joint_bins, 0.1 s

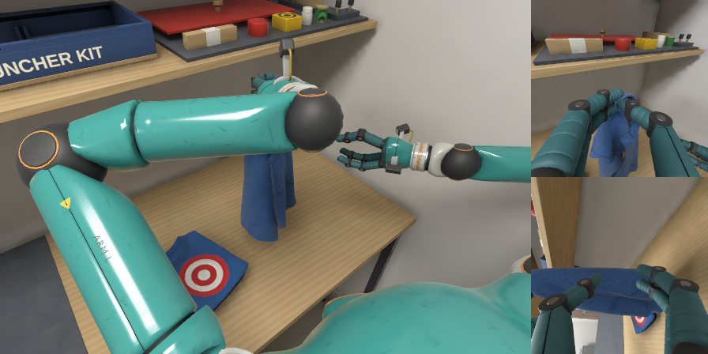R joints 70 99 -52 137 -165 13 59, 494 -145 313, 69 70 -19, 17 -41 -90, 48, tips 0 -33 145, 12 32 147, -12 32 147. L joints 125 56 -58 129 -132 100 -4, 493 40 488, 96 -12 -24, -12 -99 -1, 0, tips 0 4 146, 12 -2 146, -12 -6 147. Torso joints 443. Base. Camera -33 228 738, 72 -25 -65, -30 -95 3

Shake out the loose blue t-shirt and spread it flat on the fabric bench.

126 128 129 128 127 127 129 97 128 128 128 128 128 128 128 128 128 129 124 127 125 127 128 128 0 128 128 128 128 128 128 128 128 128 128 127 131 128
